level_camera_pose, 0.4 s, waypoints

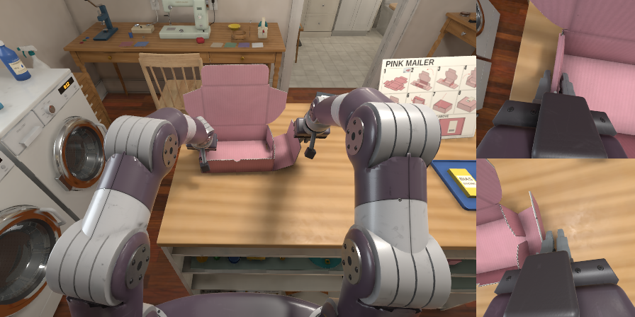R 220 530 586, 2 86 50, 100 -1 -4, 10. L -126 592 606, -10 82 57, 99 10 3, 21. Base. Head 0 47. Camera 1484, 0 73 68, 100 0 0
R555632396502586550600499496010 L468648401490582557599510503021 B500500500 E500500

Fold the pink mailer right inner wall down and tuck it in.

R537626398502586550600500496075 L468648402490582557599510503019
